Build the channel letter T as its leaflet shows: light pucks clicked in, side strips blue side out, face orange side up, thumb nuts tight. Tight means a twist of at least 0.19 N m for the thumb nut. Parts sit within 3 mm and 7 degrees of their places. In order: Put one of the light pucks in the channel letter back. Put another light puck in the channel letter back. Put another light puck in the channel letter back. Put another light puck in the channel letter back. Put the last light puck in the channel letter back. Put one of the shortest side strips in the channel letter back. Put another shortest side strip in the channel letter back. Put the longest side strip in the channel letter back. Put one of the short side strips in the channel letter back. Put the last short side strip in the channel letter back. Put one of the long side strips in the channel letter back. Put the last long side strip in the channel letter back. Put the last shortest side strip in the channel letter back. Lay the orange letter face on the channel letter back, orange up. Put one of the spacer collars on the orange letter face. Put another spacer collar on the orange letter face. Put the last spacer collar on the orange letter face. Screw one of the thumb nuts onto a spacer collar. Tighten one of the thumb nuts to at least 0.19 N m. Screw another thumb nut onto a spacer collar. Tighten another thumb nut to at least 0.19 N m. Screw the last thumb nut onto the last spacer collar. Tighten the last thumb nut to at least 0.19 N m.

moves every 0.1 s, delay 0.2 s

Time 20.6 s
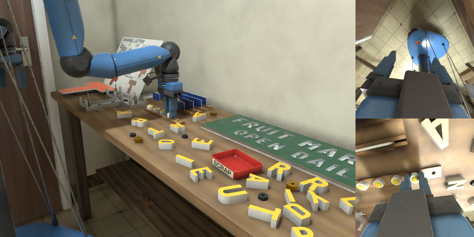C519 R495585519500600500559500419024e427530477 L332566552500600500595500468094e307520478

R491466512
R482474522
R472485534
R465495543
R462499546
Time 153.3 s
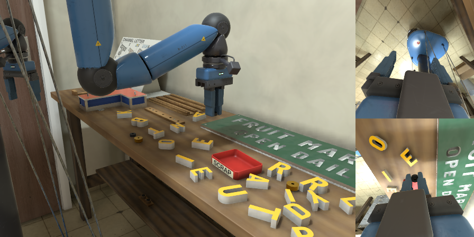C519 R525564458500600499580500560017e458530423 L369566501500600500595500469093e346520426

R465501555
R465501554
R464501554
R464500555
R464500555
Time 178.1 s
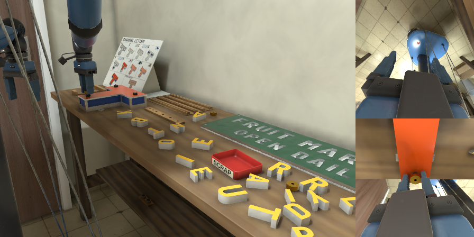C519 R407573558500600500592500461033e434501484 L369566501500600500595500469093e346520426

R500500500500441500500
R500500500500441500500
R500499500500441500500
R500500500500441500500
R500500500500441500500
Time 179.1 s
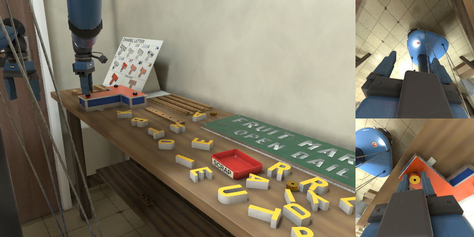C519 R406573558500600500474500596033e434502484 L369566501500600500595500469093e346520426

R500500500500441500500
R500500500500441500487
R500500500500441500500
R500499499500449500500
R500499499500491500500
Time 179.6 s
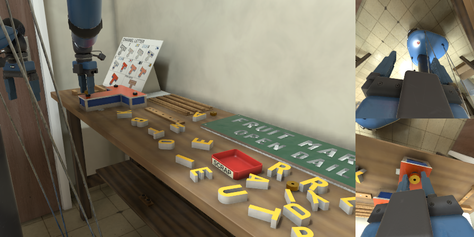C519 R406573558500600500402500519029e434501484 L369566501500600500595500469093e346520426

R500500500500535500500
R500500500500555500500
R500500500500559500494
R500500500500559500500
R500500500500559500500
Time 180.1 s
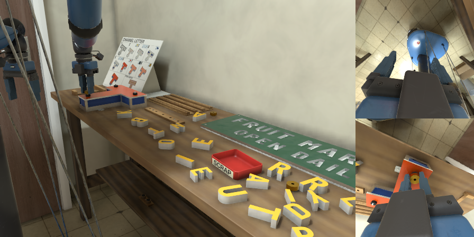C519 R407573558500600500416500555024e434501484 L369566501500600500595500469093e346520426

R500500500500559500500
R500500500500559500500
R499500500500560500500
R499500500500559500500
R499500501500559500500
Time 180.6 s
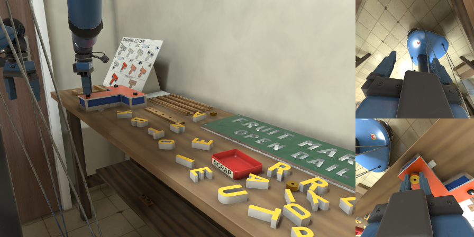C519 R407574558500600500524500597024e434502484 L369566501500600500595500469093e346520426

R499500501500559500500
R500500501500559500500
R500500501500559500500
R500500501500559500500
R500500501500559500500
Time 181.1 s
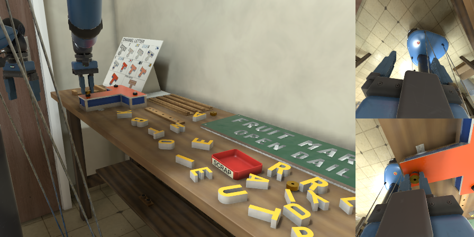C519 R407574558500600500595500532024e434502484 L369566501500600500595500469093e346520426

R500500501500559500500
R500500501500559500500
R500500501500560500500
R501500501500560500500
R501500501500559500500
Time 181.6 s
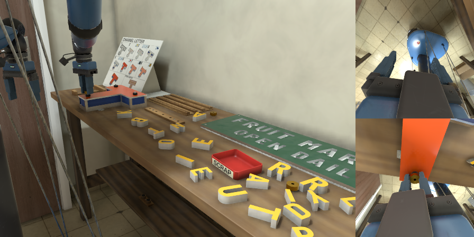C519 R406574558500600500570500429024e434502484 L369566501500600500595500469093e346520426

R501500501500559500500
R501500501500559500500
R501500501500559500510
R501500500500559500509
R501500500500555500500
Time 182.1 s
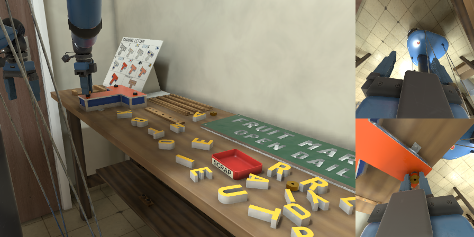C519 R406574558500600500466500406024e434501484 L369566501501600500595500469093e346520426

R501499500500535500500
hold
hold
hold
hold
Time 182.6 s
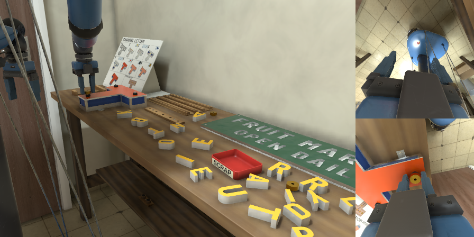C519 R407573558500600500417500445033e434502484 L369566501500600500595500469093e346520426

hold
R500500500500476500500
R500500500500451500500
R500500500500442500500
R500500500500441500500
R500500500500441500500
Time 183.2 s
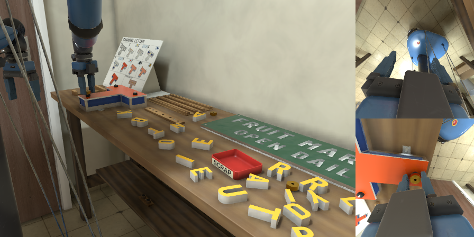C519 R407574558500600500471500404033e434501484 L369566501500600500595500469093e346520426

R500500500500440500500
R500500499500440500500
R500499499500441500500
R500499500500441500500
R500500500500441500500
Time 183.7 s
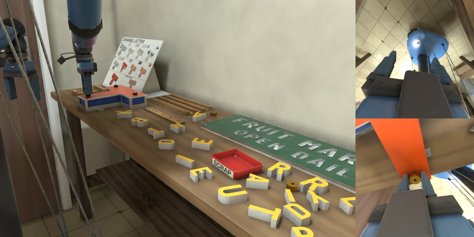C519 R407574558500600500566500425033e434502484 L369566501500600500595500469093e346520426

R500500500500441500500
R500500500500442500500
R500499500500441500500
R500500500500441500500
R500500500499441500500
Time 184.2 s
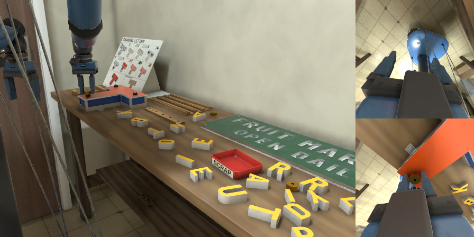C519 R407574558500600500596500527033e434502484 L369566501500600500595500469093e346520426

R500499500500441500500
R500499500500441500500
R500501499500441500500
R500500500500441500500
R500500500500441500500
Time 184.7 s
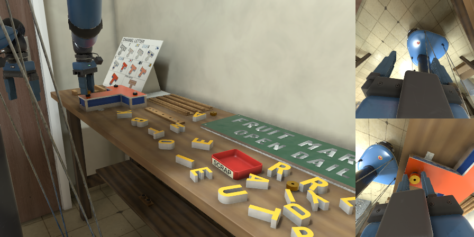C519 R406574558500600500518500598033e434501484 L369566501500600500595500469093e346520426

R500499500500441500500
R500500500500441500500
R500500500500441500500
R500499500500441500487
R500499500500441500500
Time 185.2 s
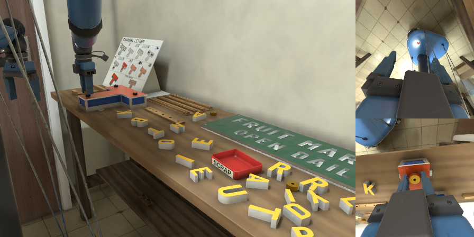C519 R407574558500600500413500550033e434501484 L369566501500600500595500469093e346520426

R500500499500449500500
R500500499500491500500
R500500499500535500500
R500500499500555500500
R500500500500559500494
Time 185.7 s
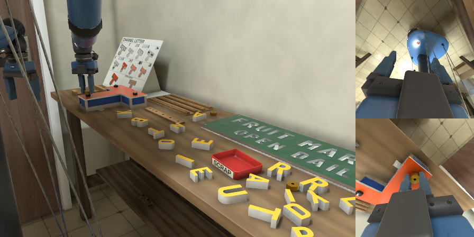C519 R407574558500600500403500524024e434501484 L369566501500600500595500469093e346520426

R500500500500559500500
R500500500500559500500
R499500500500559500500
R499500500500559500500
R499500500500560500500
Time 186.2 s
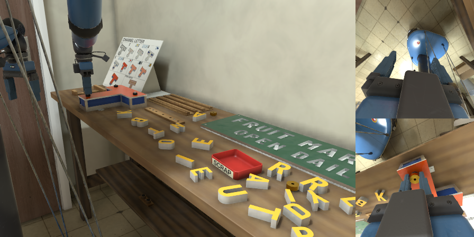C519 R407574558500600500479500598024e434501484 L369566501500600500595500469093e346520426

R499500500500560500500
R499500501500559500500
R499500501500559499500
R500500501500559499500
R500500501500559500500
